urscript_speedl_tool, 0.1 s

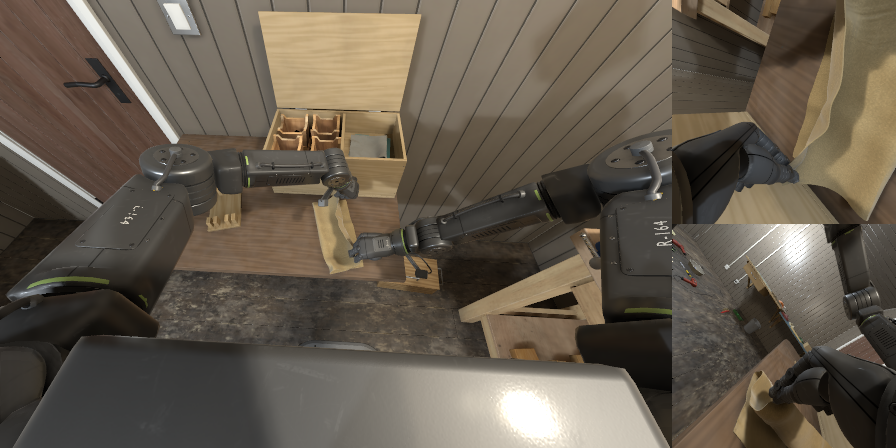R 54 555 246, -41 89 17, -91 -39 -16, 0, tips 12 38 105, 21 38 104, 5 43 107, -9 36 47, -18 35 43. L 9 554 461, -39 79 47, -90 -43 -3, 0, tips 15 -33 106, 15 -43 106, 5 -35 104, -8 -36 47, -18 -35 43. Base. Head 3 57. Camera 612, 0 84 54, 100 0 0

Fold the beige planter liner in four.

speedl(in_tool([0.002, -0.025, 0.014, 0.00, 0.00, 0.00]), a=5) # right
rq_move(255) # right
set_thumb([0.000, 0.000, 0.000]) # right
set_index([0.000, 0.000, 0.000]) # right
set_middle([0.000, 0.000, 0.000]) # right
set_ring([0.000, 0.000, 0.000]) # right
set_little([0.000, 0.000, 0.000]) # right
speedl(in_tool([0.004, -0.027, 0.019, 0.00, 0.00, 0.00]), a=5) # left
rq_move(255) # left
set_thumb([0.000, 0.000, 0.000]) # left
set_index([0.000, 0.000, 0.000]) # left
set_middle([0.000, 0.000, 0.000]) # left
set_ring([0.000, 0.000, 0.000]) # left
set_little([0.000, 0.000, 0.000]) # left
set_base([0.000, 0.000, 0.00])
set_head([0.00, 0.00])
